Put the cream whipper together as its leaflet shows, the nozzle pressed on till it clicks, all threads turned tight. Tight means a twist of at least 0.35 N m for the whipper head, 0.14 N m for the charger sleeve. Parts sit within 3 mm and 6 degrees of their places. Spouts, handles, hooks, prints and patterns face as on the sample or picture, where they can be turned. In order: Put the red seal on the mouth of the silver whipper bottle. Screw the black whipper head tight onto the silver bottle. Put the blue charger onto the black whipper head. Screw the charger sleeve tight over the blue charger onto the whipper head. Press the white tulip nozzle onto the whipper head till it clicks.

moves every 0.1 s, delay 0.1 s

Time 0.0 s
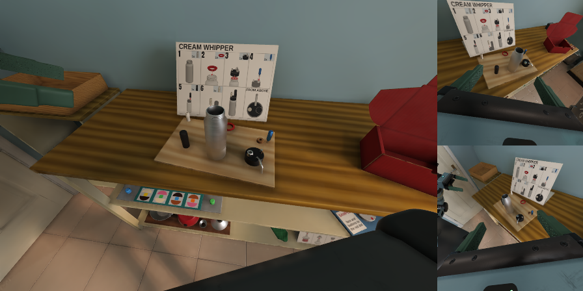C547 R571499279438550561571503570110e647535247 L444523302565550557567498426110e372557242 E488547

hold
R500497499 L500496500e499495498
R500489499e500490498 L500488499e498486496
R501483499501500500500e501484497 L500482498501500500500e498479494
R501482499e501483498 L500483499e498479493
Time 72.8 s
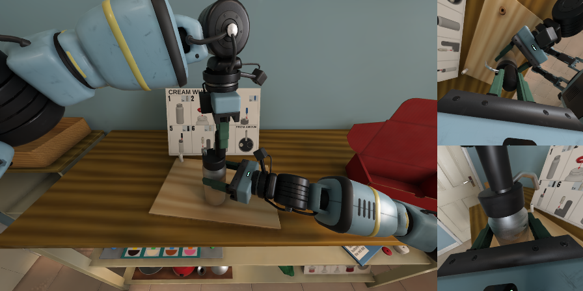C538 R494582321410515542542500591068e616577272 L503554321503600498509498400026e433515291 E500538

L499499500499539500500
L499499500499540500500
L499499501500540501500
L499499501500539501500
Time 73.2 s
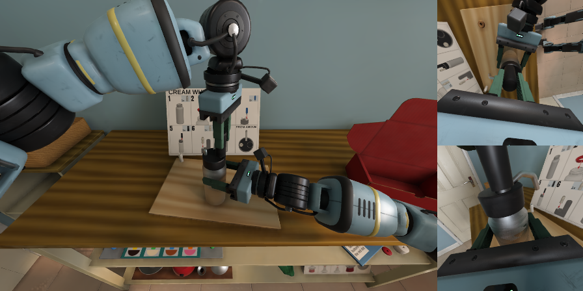C538 R494582321410515542542501591068e616577272 L504554321502600497451498413026e434518293 E500538

L499499501500539500500
L499499501500539500500
L499499500500539500500
L500499500500540500500
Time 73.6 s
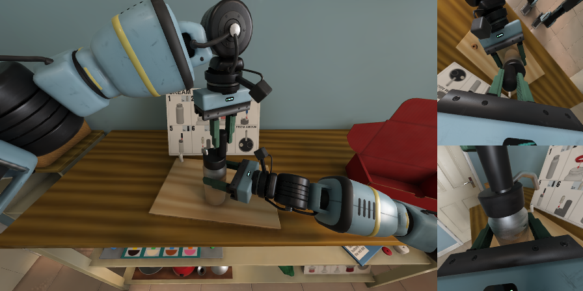C538 R494582322410515542542501591068e616577272 L503554320501600496410499456026e435521293 E500538

L500499501500540500500
L500498501499539500500
L500498500499539501500
L500498499500540501500
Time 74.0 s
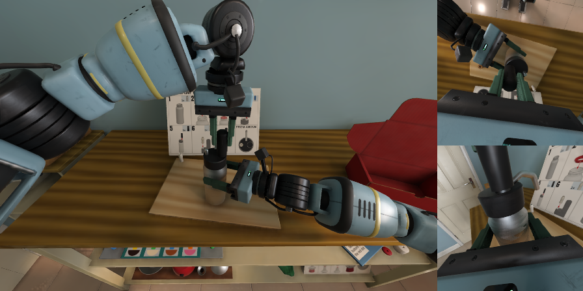C538 R494582322410514542542502591068e616577271 L503554320499600496401500516026e436523294 E500538

L500498499500540500500
R499501499 L500498500500540500500
L501498501500539500500
L501498500500527500500
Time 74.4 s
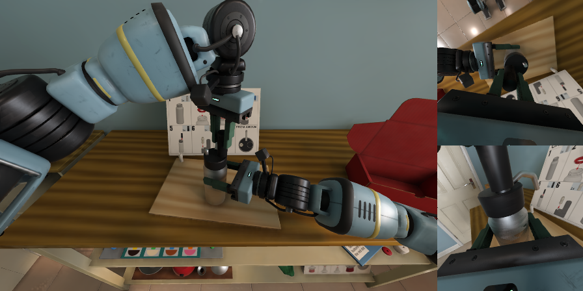C538 R494582321410513542542501591068e616578271 L503554320498600498428500570026e437525295 E500538

L501498500500512500500
hold
hold
L502498500500499501512
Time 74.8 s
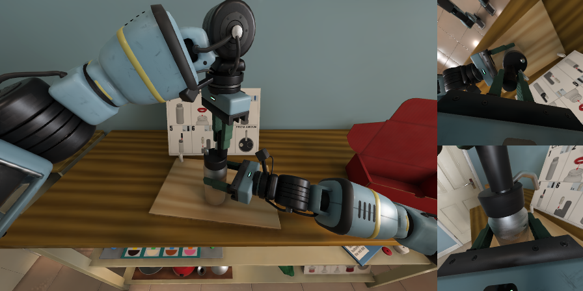C538 R494582321410513542542501591068e616578271 L503554320498600499448500585026e437526295 E500538

hold
hold
L500500499500500500500
L500500500500498500500
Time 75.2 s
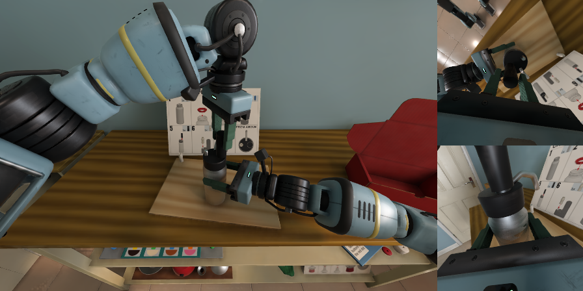C538 R494582321410514542542500591068e616578271 L503553321497600499447500585038e438525295 E500538

L500500500500492500500e498493498
L500500500501481500500
L500500500502464500500
L500500500502450500500
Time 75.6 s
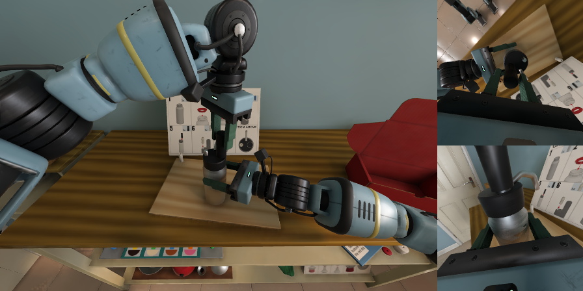C538 R494582321410514542542500591068e616578271 L503553320497600499436499577038e437523294 E500538

L500500500502446499500
L499499500502445499500
L499499500501444499500e497490497
L500499500501444499500
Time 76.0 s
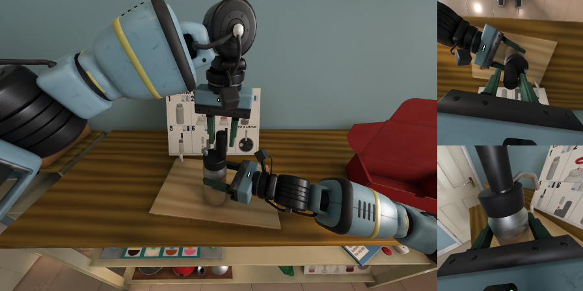C538 R494582321410514542542500591068e616578271 L503553320498600500400498508038e436521294 E500538

L500499500501445499500
L500500500502444499500
L500500500501444500500
L500500500501444500500
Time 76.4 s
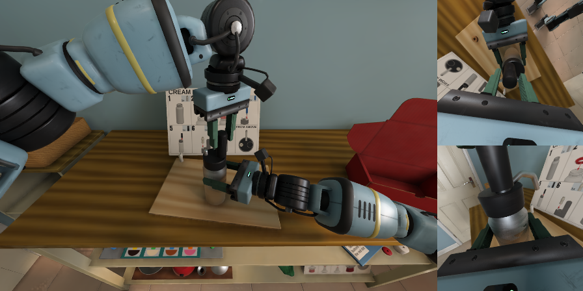C538 R494582321410514542542500591068e616577271 L503553320499600500429500430038e434518292 E500538

L500500501501445499500
L500500500501445499500
L500500500501444500500e499489495
L500500500501444500500
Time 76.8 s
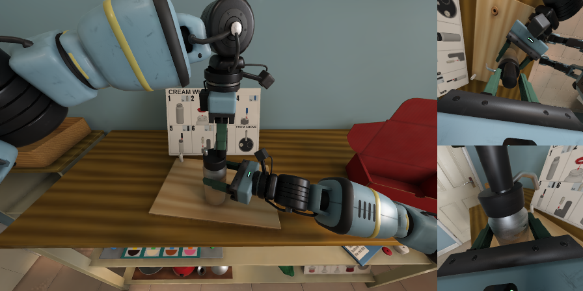C538 R494582321410514542542500591068e616577271 L503553320500600500506500400038e434515291 E500538

L500500501501444499500
L499500500500444499500
L499500500500445500500e501488494
L500500500501444500500
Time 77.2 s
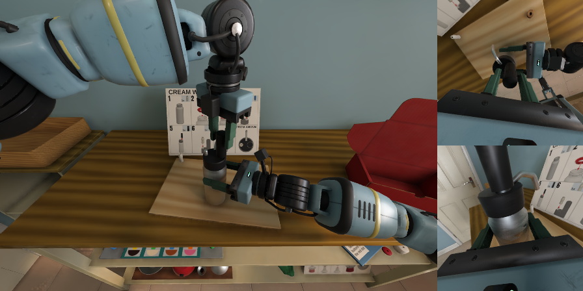C538 R494582321410514542542500591068e616577271 L503553320500600500579500438038e434510289 E500538

L501500500501445500500
L500500500501445500500
L499500501501444500500
L500500500501444500500
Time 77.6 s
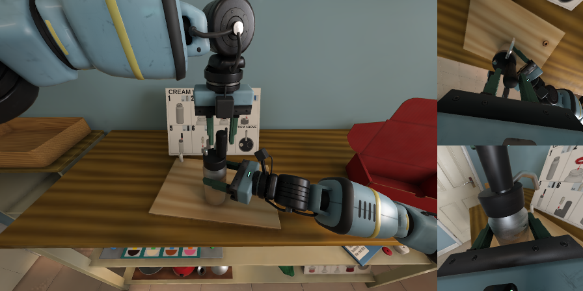C538 R494582321410514542542500591068e616577271 L503553320499600500598501518038e435505287 E500538

L500500500501445500500e503486492
L500500500501444499500
L500500500501444499500
L500500500500445500500
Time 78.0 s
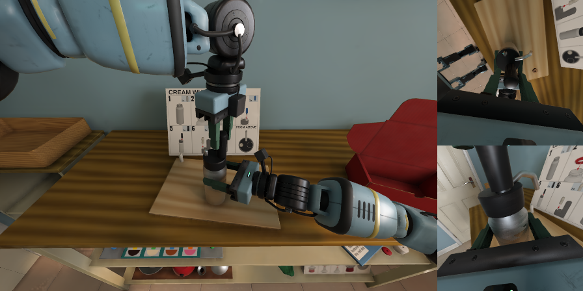C538 R494583321410514542542500591068e616578271 L503553320500600500551500586038e436500284 E500538

L500499501501445500500
L499500501501451500500
L500500500500473500500
L500500500500492500500
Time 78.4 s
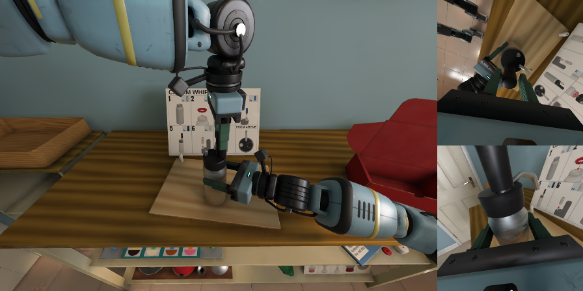C538 R494583321410514542542500591068e616578271 L503553321499600500472499596038e438495280 E500538

hold
hold
L500500500500501500482
hold
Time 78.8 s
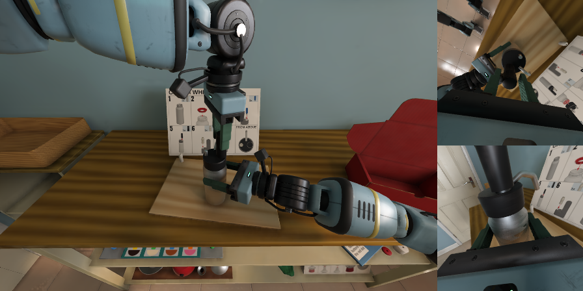C538 R494583321410514542542500591068e616578271 L503553320499600500466500594038e438495280 E500538

hold
hold
L500500500500502500500
L500500500500509500500
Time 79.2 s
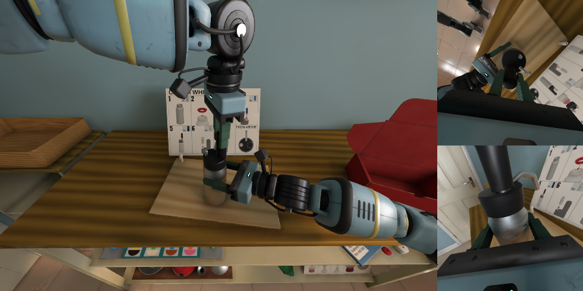C538 R494583321410514542542500591068e616578271 L503553320499600500467500594026e438495280 E500538

L500500500500518500500
L500500500499529500500
L500500500499537500500
L500500500499539500500
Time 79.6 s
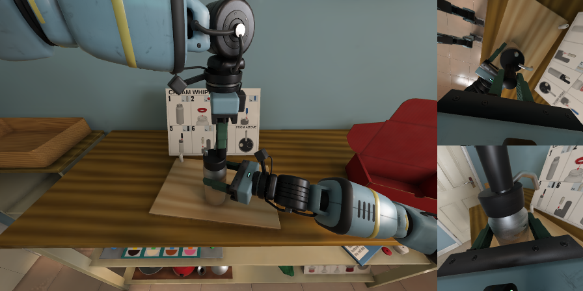C538 R494582321410514542542500591068e616578271 L503553321500600501500499600026e437497281 E500538

L500500499499539500500
L500500499499540501500
L500500499499540501500
L500500499499539501500
